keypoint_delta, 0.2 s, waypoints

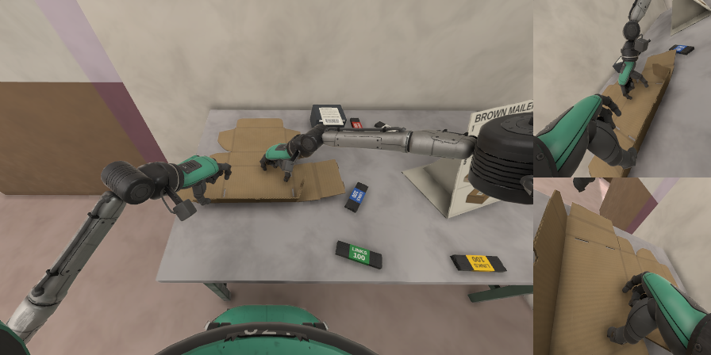R 29 522 436, 0 100 0, -82 0 57, 48, tips 13 4 124, 15 89 124, 6 44 75, -10 40 66, -22 39 60. L -128 424 304, 13 98 18, -57 22 -79, 43, tips 15 -6 122, 15 -84 119, 6 -43 74, -10 -40 66, -22 -39 60. Base. Head 0 46. Camera 1318, 0 78 63, 100 0 0

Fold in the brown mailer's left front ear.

R503510499495501503502500498t498503501i500499500m500500500r500500500l500500500 L456513511506498508502504482t500490490i500508490m500500499r500500499l501500500 B500500500
